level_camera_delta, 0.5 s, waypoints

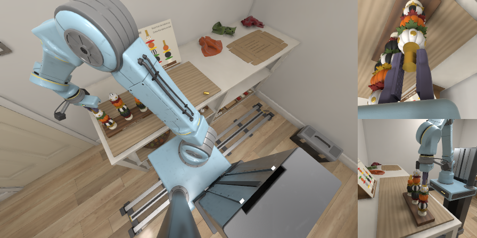R -411 473 299, 0 100 0, -99 0 15, 17. Camera 701, 0 89 46, 100 0 0

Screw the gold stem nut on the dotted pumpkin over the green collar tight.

R500502502499528500493
